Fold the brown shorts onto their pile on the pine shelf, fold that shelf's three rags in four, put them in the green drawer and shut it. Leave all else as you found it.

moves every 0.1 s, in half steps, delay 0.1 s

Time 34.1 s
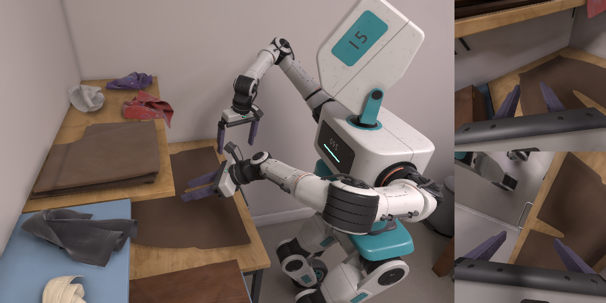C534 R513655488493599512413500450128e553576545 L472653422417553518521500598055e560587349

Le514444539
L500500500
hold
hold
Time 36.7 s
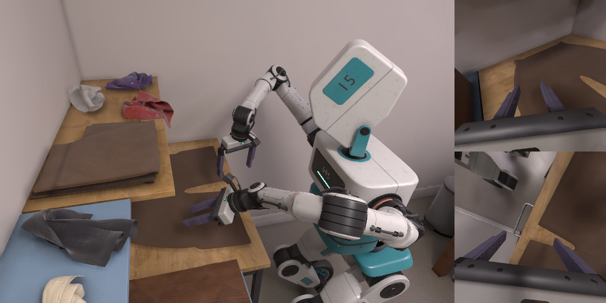C534 R513682488493599512413500450128e554603545 L472680422417553518521500598055e561607354

B500500487
B500500475
B500500463
R500500503 L500500503 B500500453
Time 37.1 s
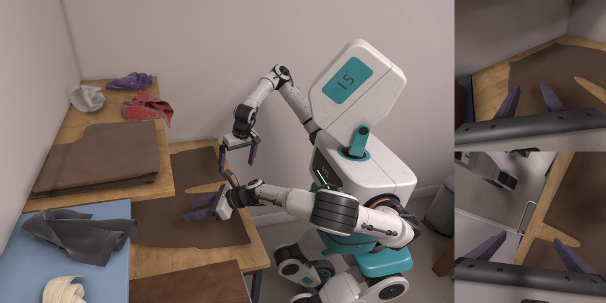C534 R516682496494599512410500457128e561603550 L471681433419553524528500596055e555607359

B500500444
R502500501 L500500503 B500500436
B500500430
B500500427
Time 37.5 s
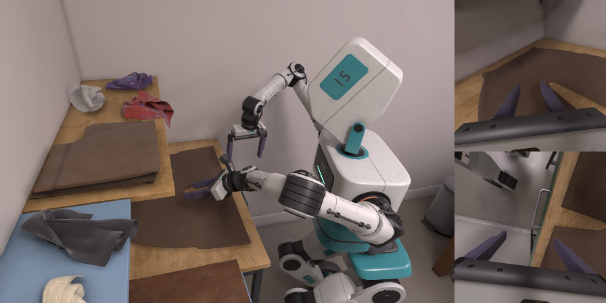C534 R528682516496599513403500475128e582603560 L471681462425553539546500589055e540607374

B500500425
L500500500 B500500424
B500500426
B500500429
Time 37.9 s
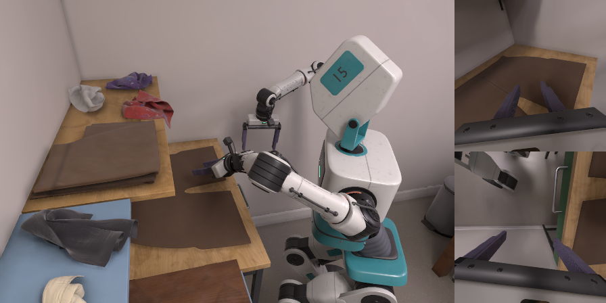C534 R547682535499599513400500498128e610603566 L480681497435553555565500576055e525607395

B500500435
B500500442
B500500451
B500500461
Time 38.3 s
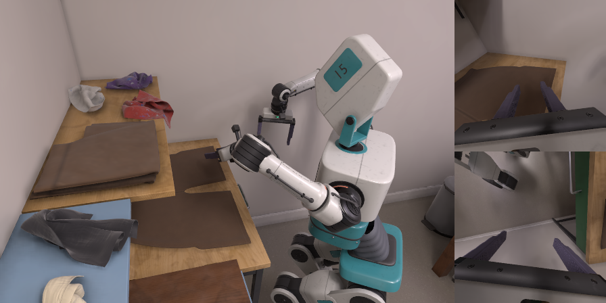C534 R564682548502599513401500516128e632603567 L491681522446553566578500563055e518607413

L498500499 B500500472
B500500483
R498500499 L498500496 B502500494
B512500500
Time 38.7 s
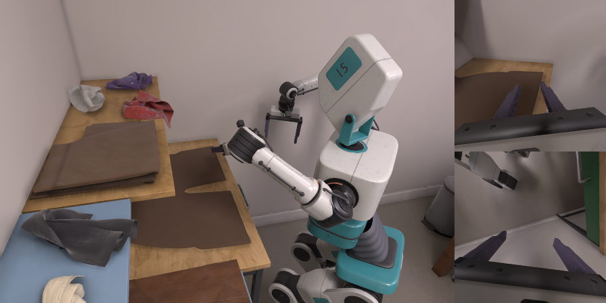C534 R570682551502599513402500522128e639603566 L496680529450553569581500558055e516607419

R497502500 B527500501
B541500500
L497504503 B549500500
B550500500
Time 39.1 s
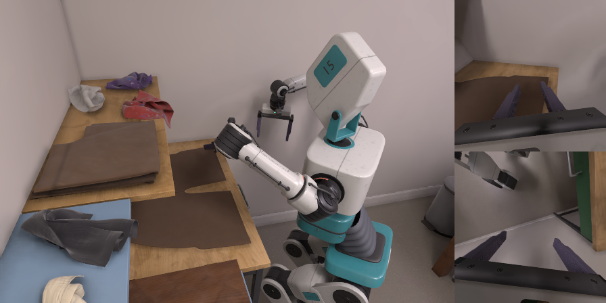C534 R559682558502599513402500521128e630603571 L484680536450553569581500558055e507607424

B544500500
B531500499
B514500500
B502500507
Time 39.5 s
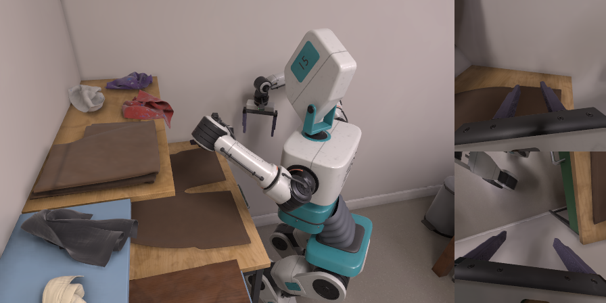C534 R544682567503599513402500522128e613603582 L469681545451553569581500558055e490607435

B498500520
R498500499 L498500499 B498500536
L497502497 B499500551
R498498499 B500500561
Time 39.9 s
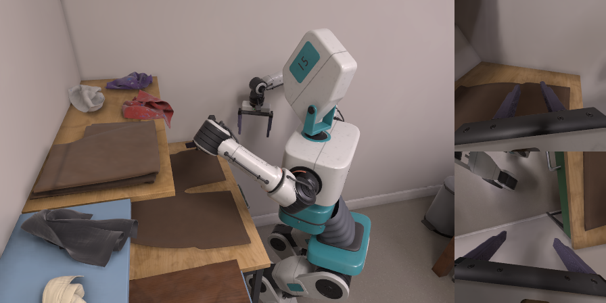C534 R537682562502599513401500514128e606603583 L464681535445553565576500565055e492607429

R498498499 L500500497 B501500566
R498500499 B501500567
B500500563
L500500500 B500500555
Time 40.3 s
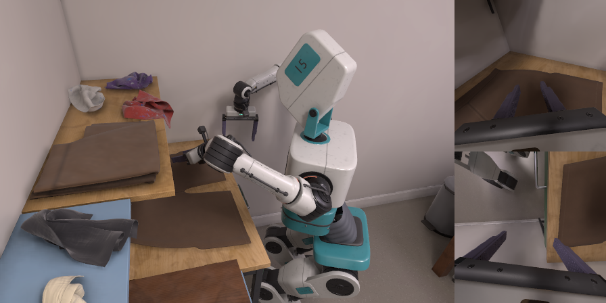C534 R515682546499599514400500491128e576603581 L451681503432553551560500580055e503607403

B500500544
B500500529
R502500501 L500500503 B500500512
R503500503 L500500506
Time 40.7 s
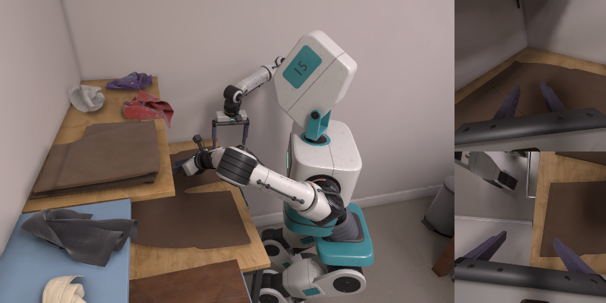C534 R508682538497599514402500482128e565603578 L448681488428553544552500585055e509607395

R502500504500500500500
L500500500
hold
hold
hold
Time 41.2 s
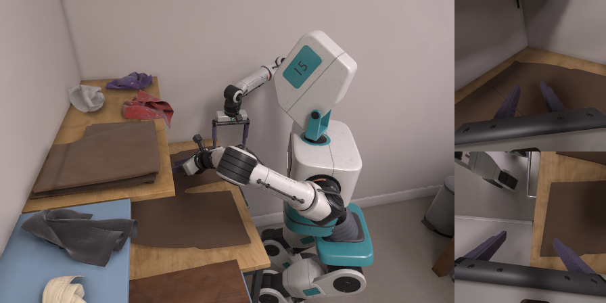C534 R508682538498599514402500482128e565603579 L448681489428553544552500585055e509607396

R485504508500498500488e490514505 L472506502502496501500e484528500
R469506518500498500476e481526510 L441514504502492504500e472546508
R463510521500498500500 L428520504502490504500e476542519
R466508521500498500464 L432514505502490504500e482532527
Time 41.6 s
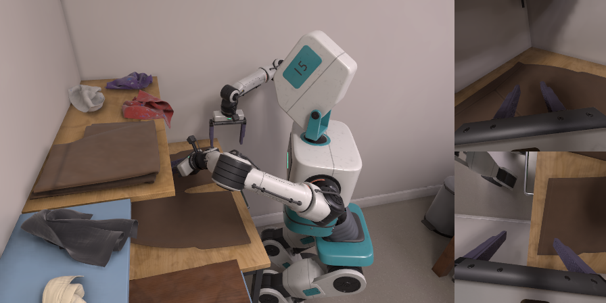C534 R503683541497599513402500481125e562607580 L437683490424551541548500588055e505614398

R466506521500496500500 L434514506502490504500e484530531
R465508522500496500476 L432516505503488505500e485530532
R463510521 L432516505503488505500
R465508519502498501488e482518500 L434514506502490504500
